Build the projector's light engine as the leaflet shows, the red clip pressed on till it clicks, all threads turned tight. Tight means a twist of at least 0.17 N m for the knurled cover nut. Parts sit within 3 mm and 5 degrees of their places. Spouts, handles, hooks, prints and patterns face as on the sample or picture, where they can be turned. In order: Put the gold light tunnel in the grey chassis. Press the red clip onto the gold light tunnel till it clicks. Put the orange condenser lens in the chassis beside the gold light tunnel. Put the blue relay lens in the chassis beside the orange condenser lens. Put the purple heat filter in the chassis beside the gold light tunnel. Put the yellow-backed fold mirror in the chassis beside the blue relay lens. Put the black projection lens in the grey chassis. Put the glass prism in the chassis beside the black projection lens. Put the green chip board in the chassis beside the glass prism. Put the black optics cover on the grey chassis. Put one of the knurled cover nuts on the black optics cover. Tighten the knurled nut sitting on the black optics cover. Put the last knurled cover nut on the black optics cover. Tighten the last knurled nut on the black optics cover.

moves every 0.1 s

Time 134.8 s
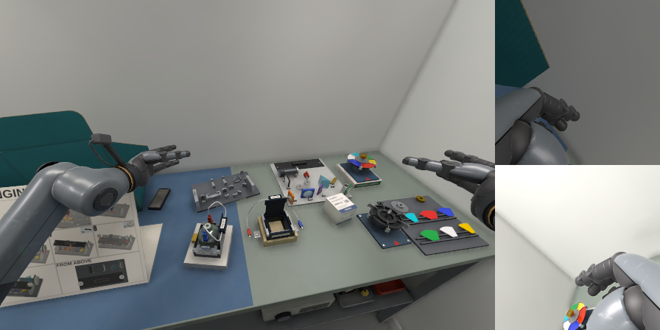C537 R596557328472523593596514525096t517487622i529606624m506607625r482607621e625542199 L453571358579510561559461429096t517513622i529394624m506393625r482393621e389599245 E513537

hold
E490504
E465513
E432526
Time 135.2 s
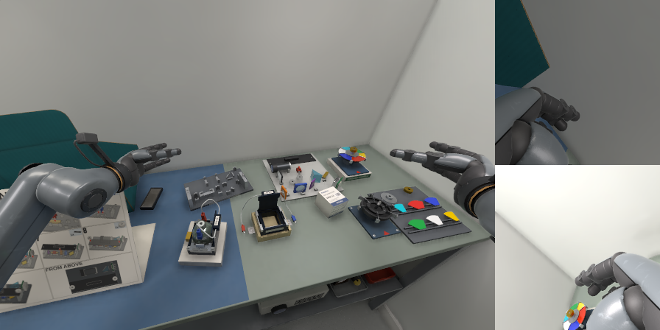C539 R588557335465523591593514533096t517487622i529606624m506607625r482607621e627542209 L443571354574510567565461434096t517513622i529394624m506393625r482393621e388598236 E509539

E400538
E381546
E379546
E396540
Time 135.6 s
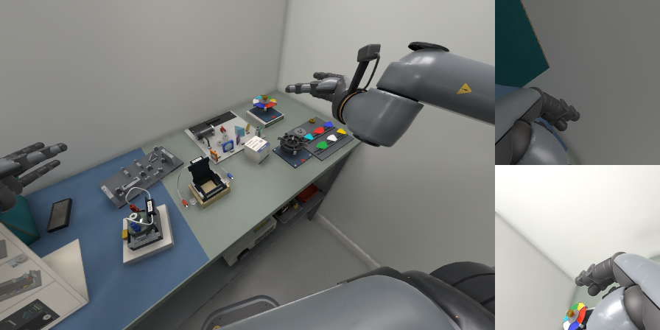C550 R529553365426523563567514573096t517487622i529606624m506607625r482607621e622538272 L392567314534510594588461472096t517513622i529394624m506393625r482393621e399594183 E481550

E428528
hold
hold
hold
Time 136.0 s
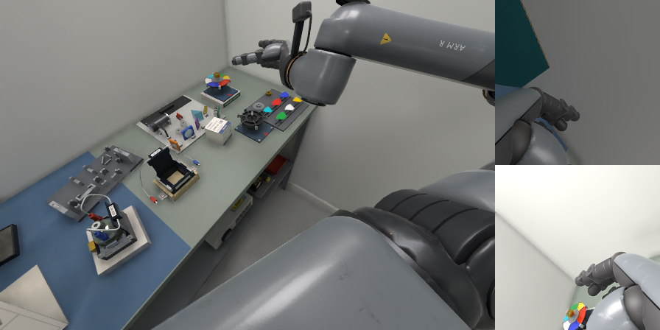C554 R504552368416523549552514584096t517487622i529606624m506607625r482607621e612537295 L378566293516510598592461489096t517513622i529394623m506393625r482393621e409593166 E470554

hold
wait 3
R500498500 L500498500
R500494500e500494500 L500494500e500494500
R500489500e500488500 L500489500e501488500
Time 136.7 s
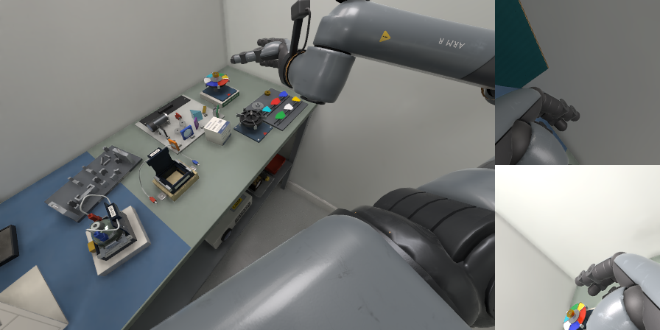C554 R503551368416523548552514584096t517487622i529606624m506607625r482607621e612537295 L378565292516510598592461489096t517513622i529394624m506393625r482393621e409593166 E470554

R500484500e500482500 L500484500e501483499
R500479500e500480500 L500479500e500480500
R500474500e500478500 L500474500e498477501
R500474500e500478499 L500474500e498477501
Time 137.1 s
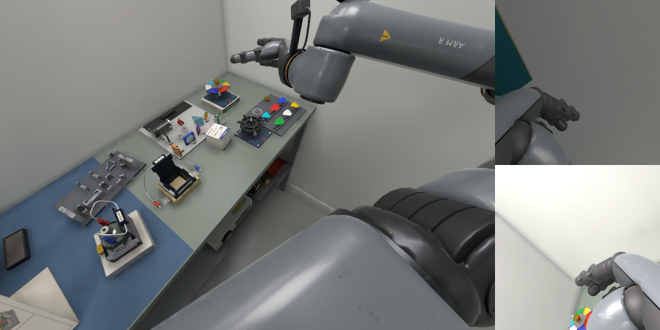C554 R503551369416523548552514584096t517487622i529606624m506607625r482607621e612537295 L378565293515510598592461489096t517513622i529394624m506393625r482393621e409593166 E470554

R500476500e500479500 L500476500e498478500
R500479500e500480500 L500479500e500479500
R500478499e500479500 L500479500e500479500
R500479499e500479499 L500480500e501479499
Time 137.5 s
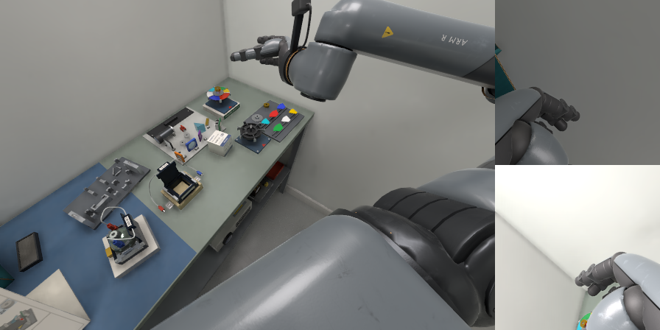C554 R503550369416523548552514584096t517487622i529606624m506607625r482607621e612536295 L378564293516510598592461489096t517513622i529394624m506393625r482393621e409591166 E470554

R500480500e500479500 L500479500e500479500
R500479500e500479500 L500479500e500479500
R500479500e500479500 L500479500e500479500
R500479500e500479500 L500479500e500479500
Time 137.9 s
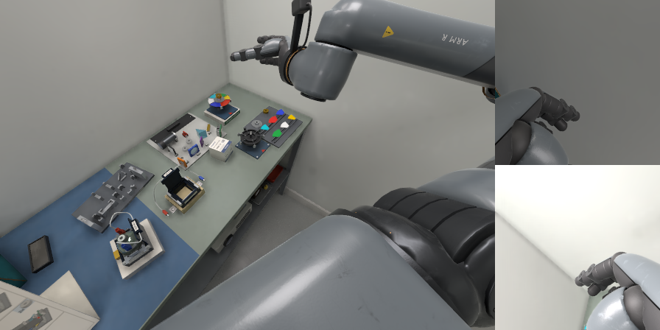C554 R503550368416523548552514584096t517487622i529606624m506607625r482607621e612537295 L378564293516510598592461489096t517513622i529394624m506393625r482393621e409592166 E470554

R500479500e500479500 L501479500e500479500
R500480500e500479500 L501480500e501480500
R500480500e500479500 L500480500e501480500
R500479500e500479500 L500479500e500479500
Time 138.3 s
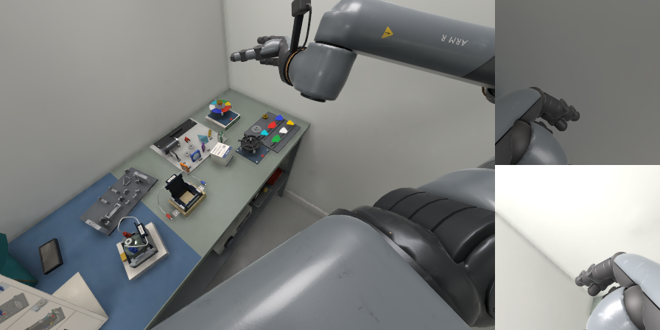C554 R503550368416523548552514584096t517487622i529606624m506607625r482607621e612537295 L378564293516510598592461489096t517513622i529394624m506393625r482393621e409593166 E470554

R500479500e500479500 L500479500e500479500
R500479500e500479500 L500479499e500479499
R500482500e500480500 L500482499e501480499
R500486500e500481500 L500486500e503482498
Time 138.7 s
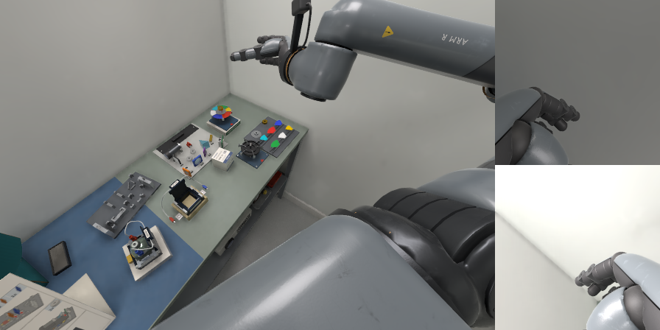C554 R503550369416523548552514584096t517487622i529606624m506607625r482607621e612535295 L378564292516510598592461489096t517513622i529394624m506393625r482393621e409591166 E470554

R500492500e500487500 L500492500e503488499
Re500495500
hold
R500499500
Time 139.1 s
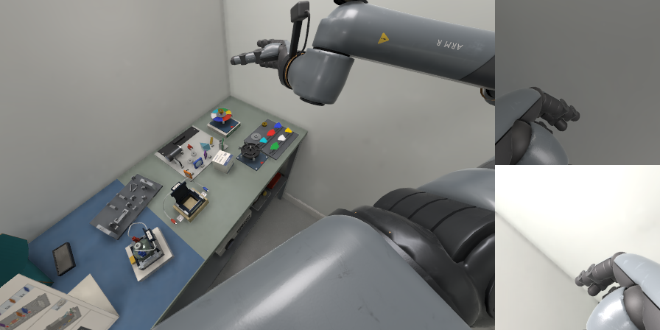C554 R503552369416523548552514584096t517487622i529606624m506607625r482607621e612537295 L378566292516510598592461489096t517513622i529394624m506393625r482393621e410593166 E470554

hold
hold
L499491502503500502500
L499482504506500504500
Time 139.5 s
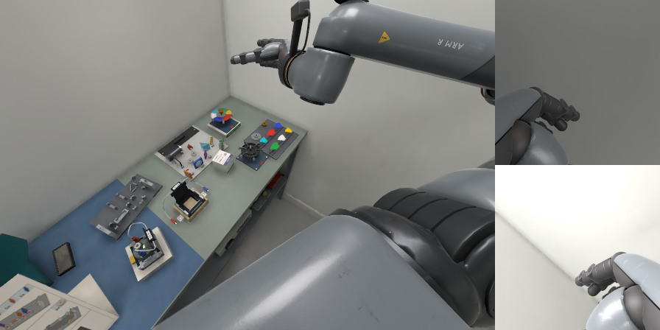C554 R503552368416523548552514584096t517487622i529606624m506607625r482607621e612537295 L378565292516509598592462489096t517513622i529394624m506393625r482393621e409593166 E470554

L498472505509500506500
L498463505511499507500
L499456504513499509500
L500452503515500510500
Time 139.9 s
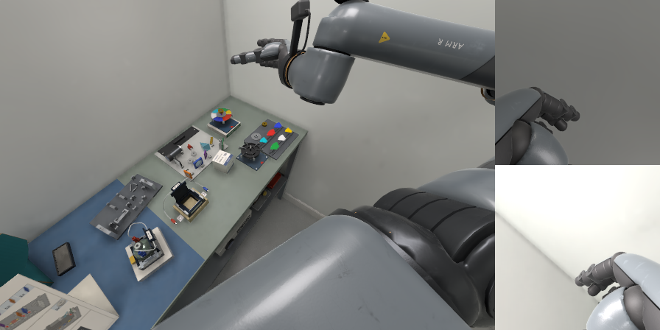C554 R503552368416523548552514584096t517487622i529606624m506607625r482607621e612537295 L378551295515497599595472485096t517513622i529394623m506393625r482393621e407595171 E470554

L501450501516500510500
L503450499516499510500
L504451496516499510500
L505452493516499510500
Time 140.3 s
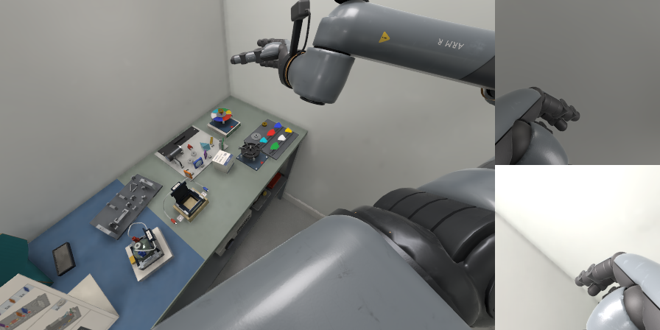C554 R503552368416523548552514584096t517487622i529606624m506607625r482607621e612537295 L379527294517474595598494481096t517513622i529394623m506393625r482393621e403597178 E470554

L507452491516499510500
L508452489517500510500
L509454487517500509500
L510455484516499509500
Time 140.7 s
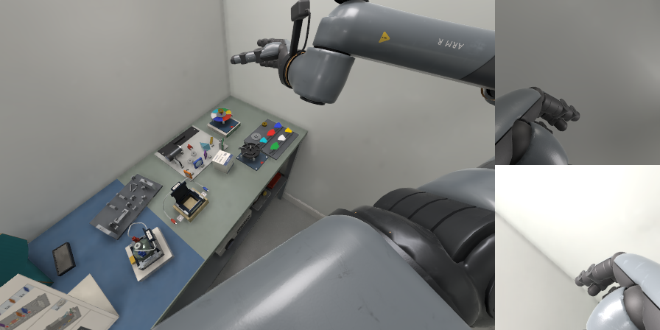C554 R503551369416523548552514584096t517487622i529606624m506607625r482607621e612537295 L382505289521455587598513483096t517513622i529394623m506393625r482393621e400599187 E470554

L512457482516499509500
L513458480516499510500
L514459478516499510500e497504529
L515461476516499509500e499506536
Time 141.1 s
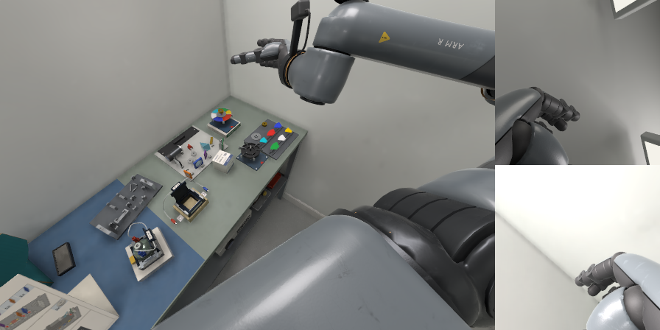C554 R503552369416523548552514584096t517487622i529606624m506607625r482607621e612537295 L388486280528440575594531490096t517513622i529394623m506393625r482393621e398600198 E470554

L515463475517499509500e501507540
L516466474516499509500e502504540
L514471476515499508500e502501535
L512477478512499506500e501499528
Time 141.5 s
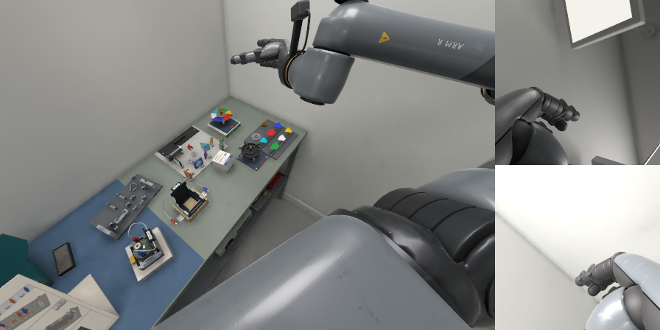C554 R503552368416523548552514584096t517487622i529606624m506607625r482607621e612537295 L395473269535429561590543499096t517513622i529394623m506393625r482393621e398601214 E470554

L509483483509500505500e501499522
L506489488506500503500e501499515
L503495495503500501500
hold
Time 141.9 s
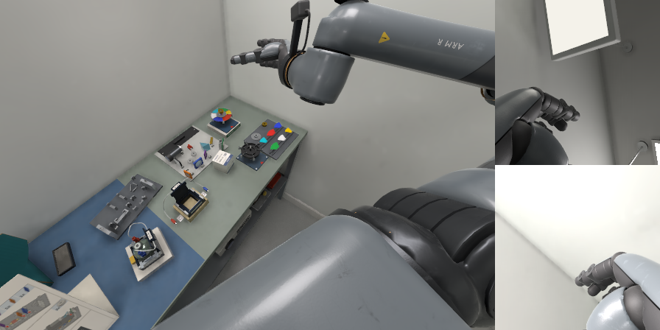C554 R503552368416523548552514584096t517487622i529606624m506607625r482607621e612537295 L398466263539425553587549505096t517513622i529394623m506393625r482393621e398600221 E470554

L500500500501500500500
hold
hold
B500500501
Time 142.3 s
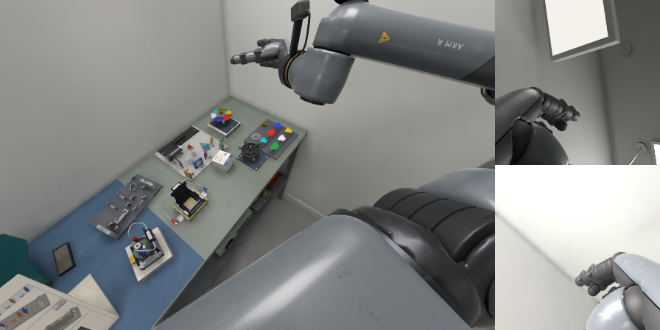C554 R503552368416523548552514584096t517487622i529606624m506607625r482607621e612537295 L398466263539424552587549506096t517513622i529394623m506393625r482393621e398601221 E470554

B500500511
B500500529
R499500499 L499500499 B500500546
R497500499 B500500552
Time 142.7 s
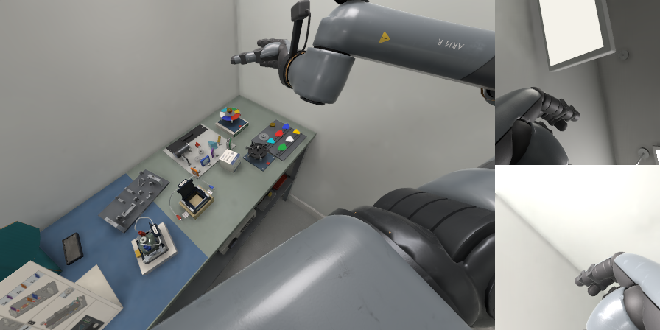C554 R503552368415523548552514584096t517487622i529606623m506607625r482607621e612537295 L398466263539424552587549506096t517513622i529394623m506393625r482393621e398601221 E470554

L497501497 B500500543
B500500525
L502499501 B502500511
R505500501 L505498503 B509500513
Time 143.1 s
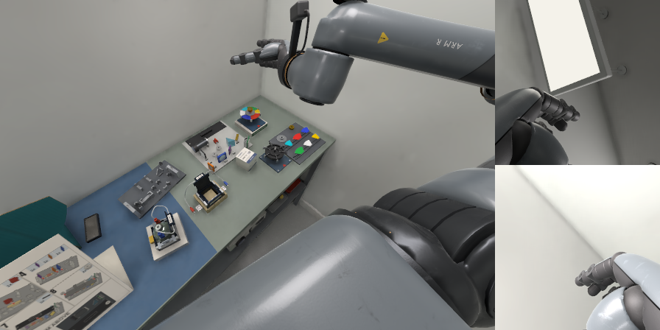C554 R503552369416523548552514584096t517487622i529606623m506607625r482607621e613536296 L398466262539424552587549506096t517513622i529394623m506393625r482393621e399601221 E470554

L504499503 B518500529
R497502504 B527501547
B533502561
L489503502 B538502569
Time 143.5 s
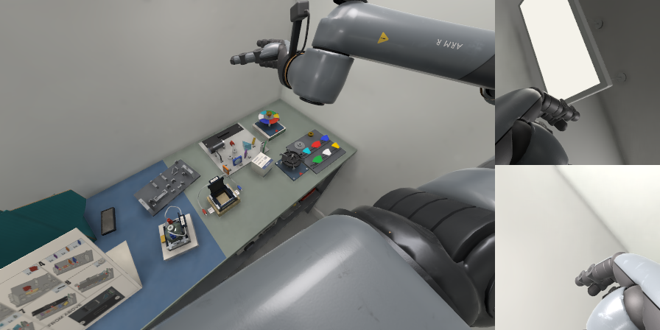C554 R503552369415523548552514584096t517487622i529606623m506607625r482607621e611537296 L398466263539424552587549506096t517513622i529394623m506393625r482393621e397601221 E470554

R495500500 B540503570
B539503568
B536502562
B530502551
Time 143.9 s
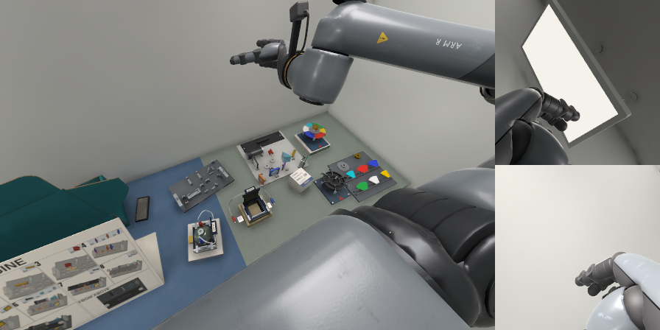C554 R503552368416523548552514584096t517487622i529606623m506607625r482607621e610536299 L398466262539424552587549506096t517513622i529394623m506393625r482393621e398601219 E470554

L502499499 B523501539
B514501524
R503498497
L505499496
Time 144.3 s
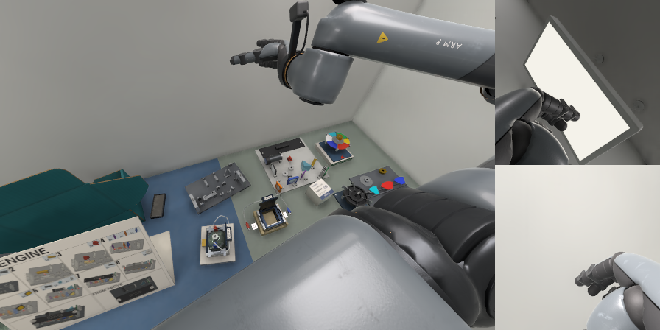C554 R503552368416524548552514584096t517487622i529606623m506607625r482607621e613536295 L398466263539424552587548505096t517513622i529394623m506393625r482393621e400600220 E470554

R506498496
hold
L498500502
hold
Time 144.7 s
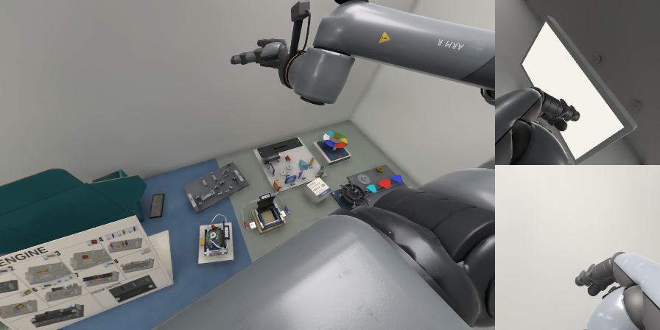C554 R503552369416523548552514584096t517487622i529606623m506607625r482607621e612537296 L398466263539424552587549506096t517513622i529394623m506393625r482393621e398601221 E470554

hold
hold
hold
hold
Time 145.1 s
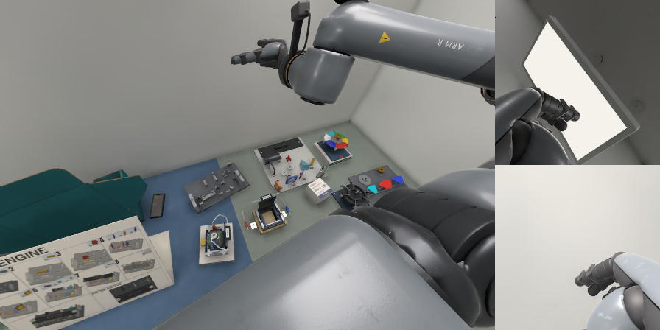C554 R503552369416523548552514584096t517487622i529606623m506607625r482607621e612537295 L398466263539424552587549506096t517513622i529394623m506393625r482393621e398601221 E470554

hold
Rm500490501r500497501
Rm500466493r502477499
Ri500499500m500445472r505443481
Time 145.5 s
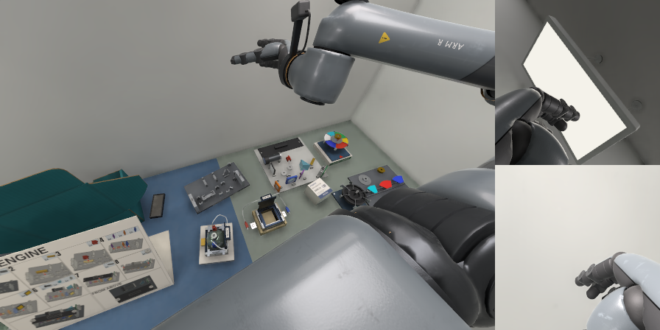C554 R503552368416523548552514584096t517487622i529606623m506595625r483601622e612537295 L398466263539424552587549506096t517513622i529394623m506393625r482393621e399601221 E470554

Rm500449457r505439456
Rm500471461r503459450
hold
Rm500497492
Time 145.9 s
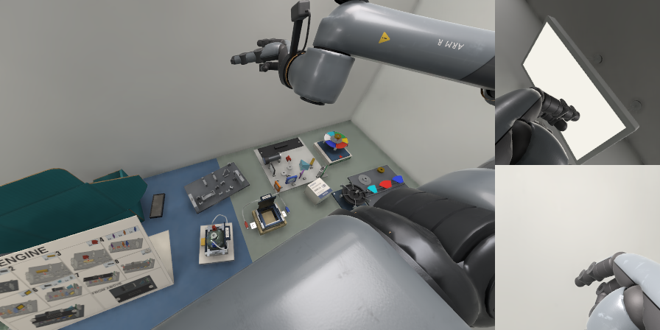C554 R503552369416523548552514584071t517487622i529605624m506545580r487540573e612537295 L398466263539424552587549506096t517513622i529394623m506393625r482393621e398601221 E470554

Rm500499495r500500494
hold
R500501499499500501500
R500503499497500502500
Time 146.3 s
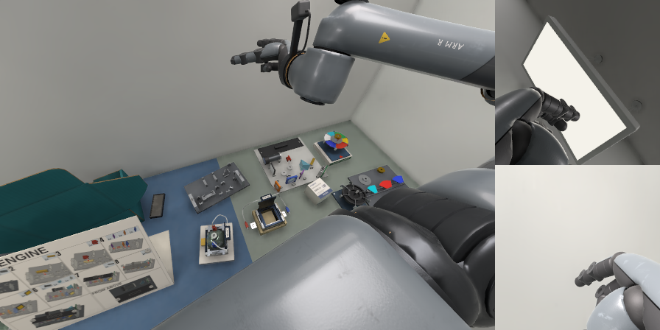C554 R503552368415523548552515584071t517487622i529605624m506544575r487540567e612537295 L398466263539424552587549506096t517513622i529394623m506393625r482393621e398601221 E470554

R500505499495500503500
R500507499493500505500
R499509497490500507500
R499511496488500509500
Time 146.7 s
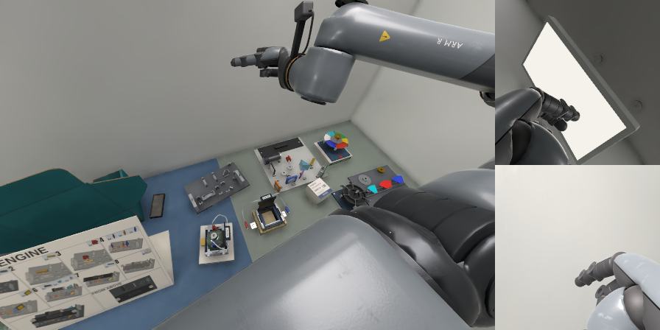C554 R503555368414522546551528582071t517487622i529605624m506544575r487540567e613537295 L398466263539424552587549506096t517513622i529394623m506393625r482393621e398601221 E470554

R499512495485500511500
R498512494483500513500
R498511494481500515500
R497511494479501518500e504512497
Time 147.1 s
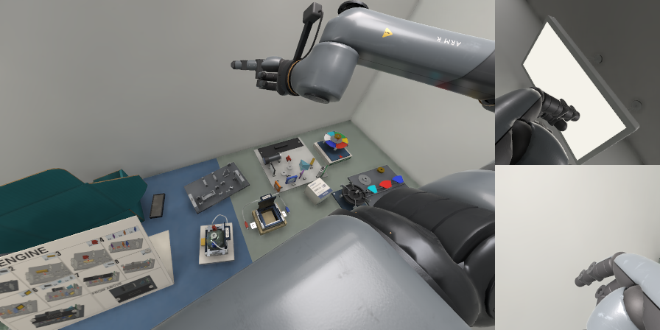C554 R502560365410516542543556571071t517487622i529605624m506544575r487540567e614540294 L398466263539424552587549506096t517513622i529394623m506393625r482393621e398601221 E470554

R497509493477502520500e503512497
R496507493476502522500e503510496
R496504494474503524500e503510496
R497500496473505526500
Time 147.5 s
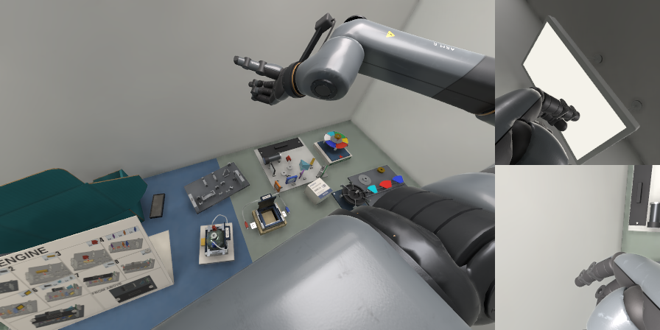C554 R500562362409501542521588542071t517487622i529605624m506544575r487540567e615544292 L398466263539424552587549506096t517513622i529394623m506393625r482393621e398601221 E470554

R498497499471506528500
R500494503470507530500
R502491507469509532500e502515496
R506490512468510533500e502513496
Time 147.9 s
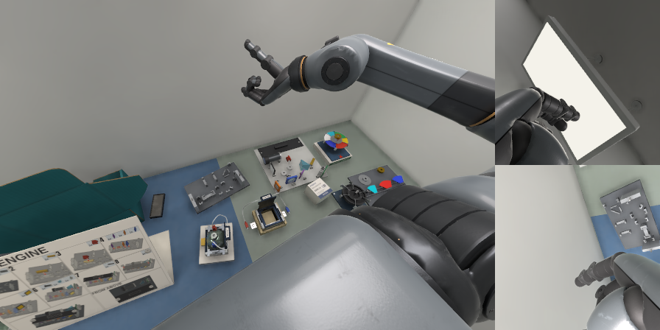C554 R500560363417487554486599503071t517487622i529605624m506544575r487540567e616550291 L398466263539424552587549506096t517513622i529394623m506393625r482393621e398601221 E470554

R510489518467511534500e501514497
R515490524466513535500e502516495
R521494529465515536500e501518495
R526499533464517537500e501518494
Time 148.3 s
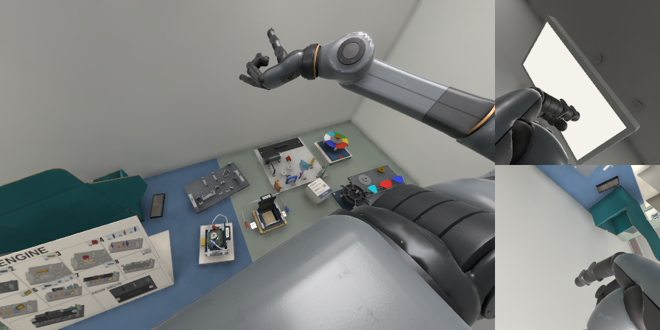C554 R507555375442484580432563463071t517487622i529605624m506544575r487540567e616556289 L398466263539424552587549506096t517513622i529394623m506393625r482393621e398601221 E470554

R531507536463517537500e500518495
R534515538462518536500e499520496
R538524539462519536500e498519497
R539534538461520535500
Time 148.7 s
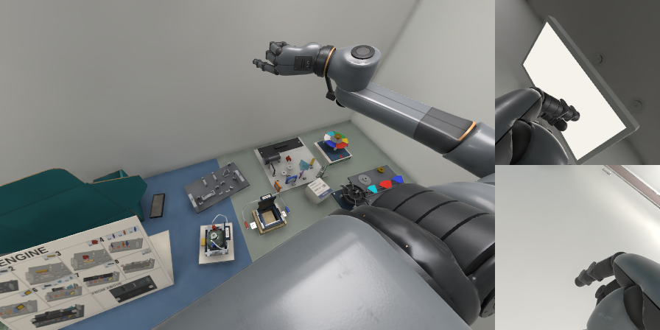C554 R520560390466507594406504466071t517487622i529605624m506544575r487540567e616564288 L398466263539424552587549506096t517513622i529394623m506393625r482393621e398601221 E470554

R540546534460520534500
R538554528460521534500
R535563522460521532500
R531570514459520531500
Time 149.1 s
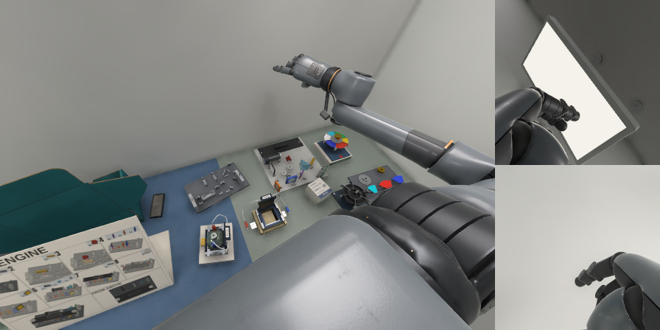C554 R539587404479556581419444518071t517487622i529605624m506544575r487540567e614572287 L398466263539424552587549506096t517513622i529394623m506393625r482393621e398600221 E470554

R526574506460519530500
R522576499461520528500e494518496
R522574496463521522500e492523495
R522561494469518512500e489529494
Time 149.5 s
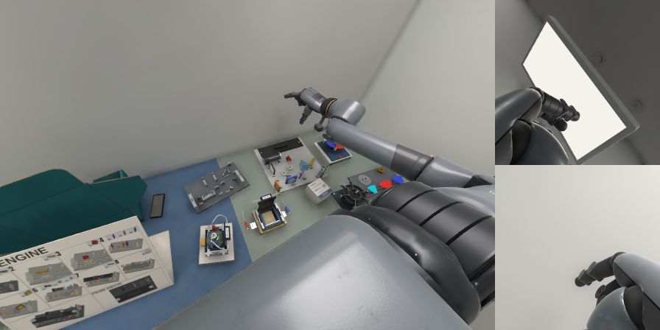C554 R550621404469584546458445572071t517487622i529605624m506544575r487540567e612580286 L398466263539424552587549506096t517513622i529394623m506393625r482393621e398601221 E470554

R526538497479513500500e486532493
R528518499488506490500e484530493
R529508498492502486500e484527494
R529506494493499486500e484525495
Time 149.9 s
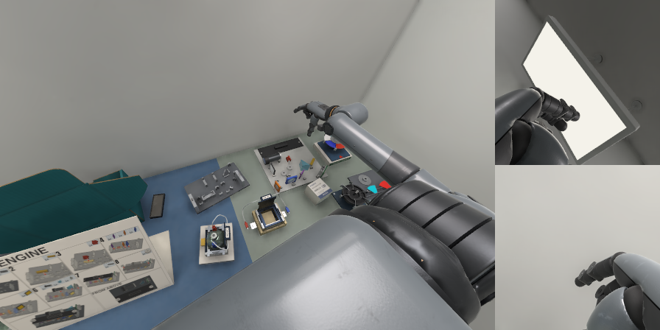C554 R562633403482594528464467587071t517487622i529605624m506544575r487540567e605592283 L398466263539424552587549506096t517513622i529394623m506393625r482393621e398601221 E470554

R528506489492497488500e484523495
R525508486492496490500e483521496
R522509483492495492500e484519496
R518509482492494493500e485516497
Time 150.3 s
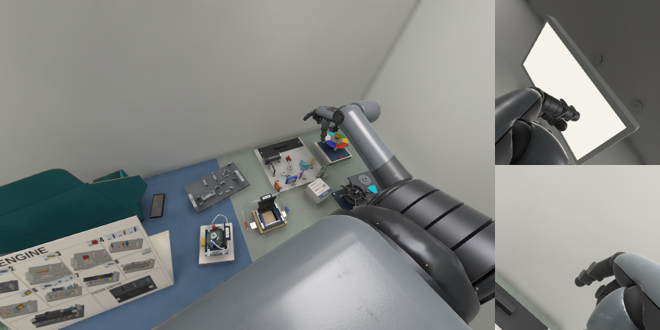C554 R572636398494598519456481588071t517487622i529605624m506544575r487540567e598602281 L398466263539424552587549506096t517513622i529394623m506393625r482393621e398601221 E470554

R515509481492493495500e485514498
R512509481493493496500e486512498
R509509482493493498500e488511498
R507508483494493499500e490509499
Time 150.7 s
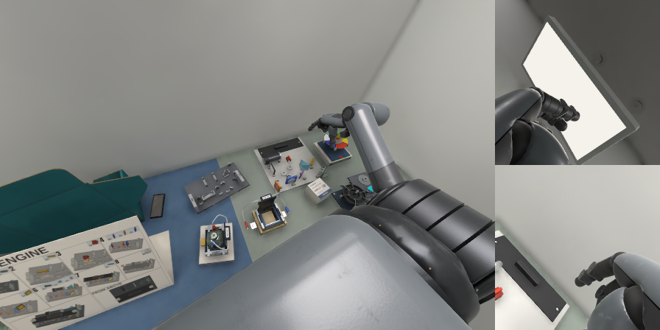C554 R579640388499600506445494583071t517487622i529605624m506544575r487540567e592608279 L398466263539424552587549506096t517513622i529394623m506393625r482393621e398601221 E470554

R505506486495494499500e491507499
R504505489496495499500e493505499
R503504491497496500500e495504499
R502502493e496503499
